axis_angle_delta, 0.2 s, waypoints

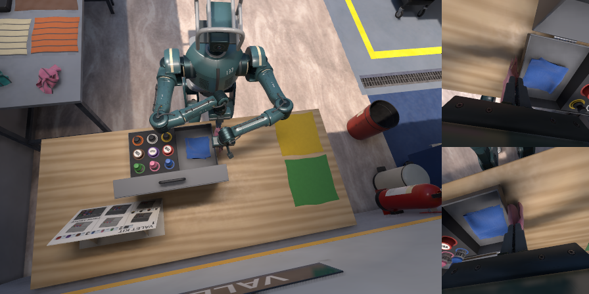R 315 0 157, 24 0 -97, -1 100 0, 2. L 433 -1 156, -10 0 -99, 1 -100 0, 4. Base. Camera 802 -165 1287, -30 13 -94, 13 99 10

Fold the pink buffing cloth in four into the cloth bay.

right position: 0.0 0.0 0.0; gripper: 0.3
left position: 0.1 0.0 0.0; rotation: 0.50 -0.80 0.33 0.1; gripper: 0.4
base: -0.6 -2.6 0.5
